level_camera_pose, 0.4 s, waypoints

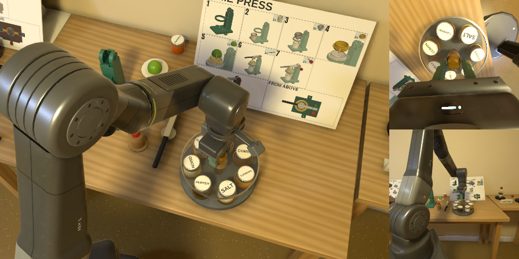R 57 847 417, 0 100 0, -61 0 -80, 38. Base. Camera 957, 0 87 50, 100 0 0
R514712354500600500439500420038 B500500500

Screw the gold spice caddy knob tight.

R514712354499600500523500403038
